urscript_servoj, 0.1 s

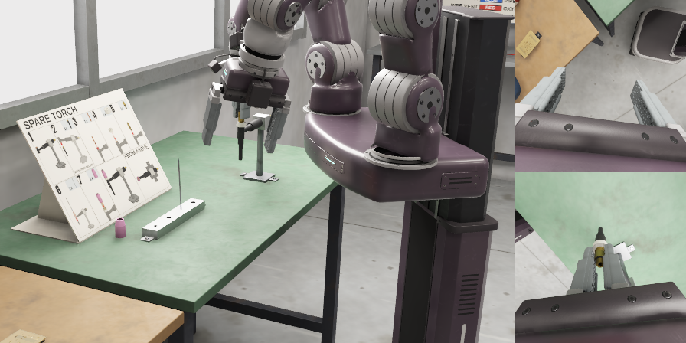R joints 66 20 18 112 0 31 79, 199 -504 998, 0 1 -100, 56 -83 0, 15. L joints 22 8 -7 128 22 48 54, 370 248 1137, 17 -23 -96, -98 -3 -17, 94. Torso joints 759. Base. Camera 617 1361 1445, -23 -92 -30, -97 23 3
servoj([1.1582, 0.3443, 0.3068, 1.9539, 0.0048, 0.5413, 1.3789]) # right
rq_move(215) # right
servoj([0.3890, 0.1453, -0.1172, 2.2337, 0.3832, 0.8404, 0.9375]) # left
rq_move(0) # left
set_torso([0.759])
set_base([0.000, 0.000, 0.0000])

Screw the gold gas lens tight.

servoj([1.1619, 0.3411, 0.3134, 1.9526, 0.0091, 0.5376, 1.8784]) # right
rq_move(228) # right
servoj([0.3886, 0.1443, -0.1174, 2.2345, 0.3830, 0.8405, 0.9381]) # left
set_base([0.000, 0.000, -0.0002])
